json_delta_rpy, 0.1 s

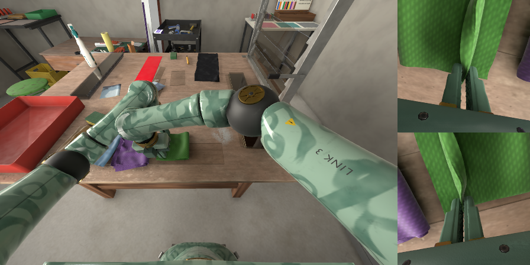R 457 143 35, 13 -13 -98, 0 -99 13, 4. L 566 146 36, 0 -16 -99, 0 99 -16, 8. Base. Head 0 50. Camera 182 0 498, 64 0 -77, 0 -100 0

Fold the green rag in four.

{"right": {"position": {"x": -0.4, "y": 1.3, "z": -1.9}, "grip": 0.01}, "left": {"position": {"x": 0.2, "y": 0.7, "z": -2.0}, "grip": 0.06}}
